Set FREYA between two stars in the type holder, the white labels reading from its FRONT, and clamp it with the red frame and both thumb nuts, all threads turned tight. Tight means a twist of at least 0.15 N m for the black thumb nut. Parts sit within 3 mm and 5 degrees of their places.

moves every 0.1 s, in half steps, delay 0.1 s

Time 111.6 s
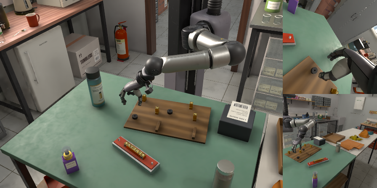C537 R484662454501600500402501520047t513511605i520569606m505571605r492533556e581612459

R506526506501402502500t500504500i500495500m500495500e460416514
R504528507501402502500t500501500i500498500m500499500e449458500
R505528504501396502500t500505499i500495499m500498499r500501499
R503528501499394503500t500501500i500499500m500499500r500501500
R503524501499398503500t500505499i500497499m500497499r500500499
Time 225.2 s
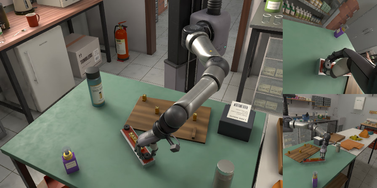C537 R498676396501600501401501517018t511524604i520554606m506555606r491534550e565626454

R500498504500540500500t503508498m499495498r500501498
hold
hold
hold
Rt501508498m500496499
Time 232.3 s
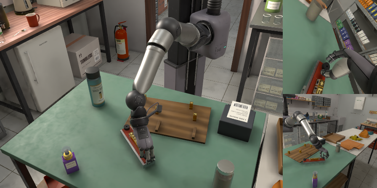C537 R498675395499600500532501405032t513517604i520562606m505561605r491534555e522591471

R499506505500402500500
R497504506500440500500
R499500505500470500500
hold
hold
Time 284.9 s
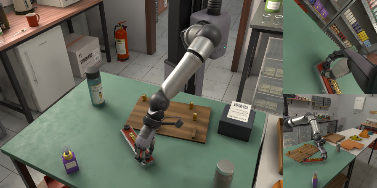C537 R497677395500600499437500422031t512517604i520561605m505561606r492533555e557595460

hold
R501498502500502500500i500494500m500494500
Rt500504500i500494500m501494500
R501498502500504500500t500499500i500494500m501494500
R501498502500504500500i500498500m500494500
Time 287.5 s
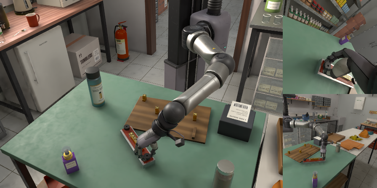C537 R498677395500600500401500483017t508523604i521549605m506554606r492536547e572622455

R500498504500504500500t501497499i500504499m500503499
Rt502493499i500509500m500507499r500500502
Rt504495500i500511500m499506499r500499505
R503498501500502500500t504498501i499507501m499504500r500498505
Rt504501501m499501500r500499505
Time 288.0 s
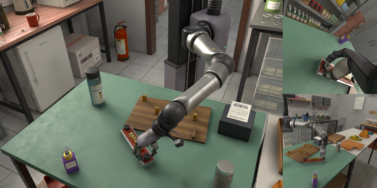C537 R497677395500600500401500485031t508516604i521558605m506561605r492535549e571622455

Rr500500504
Rm500499500
hold
R501492502t501497500i500503500m500503500
R501486502m500503500
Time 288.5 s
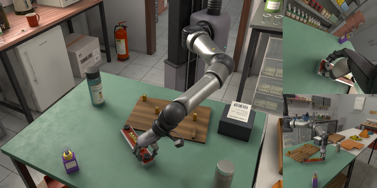C537 R498677395500600500401500486032t512517605i520561605m505561605r492534555e571623455

R501472502
R501456502
R501440502
R499430503
R499424503e500468504
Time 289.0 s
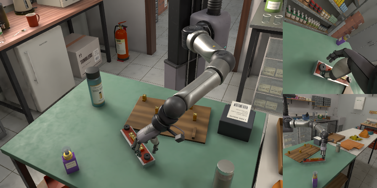C537 R498670395500600500401500486038t513514604i520564605m505564605r492534555e571619455

R499420503e498468504
R501422502e499472505
R501428502
R501440502
R499454503
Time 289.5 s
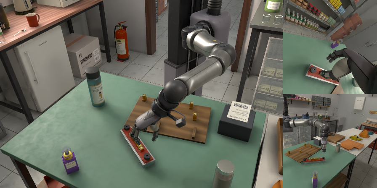C537 R498654395500600500401500486038t513514604i520564605m505564605r492534555e571612456

R501472502
R501484502
hold
hold
hold
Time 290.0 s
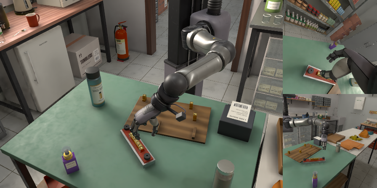C537 R497649395500600500401500486038t513514604i520564605m505564605r492534555e570609457

hold
hold
hold
hold
hold
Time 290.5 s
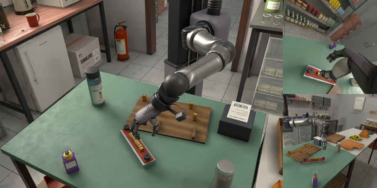C537 R498649395500600500401500486038t513514604i520564605m505564605r492534555e570609457

hold
hold
hold
hold
hold
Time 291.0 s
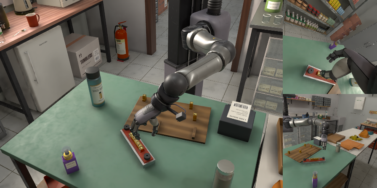C537 R498649395500600500401500486038t513514604i520564605m505564605r492534555e570609457

done
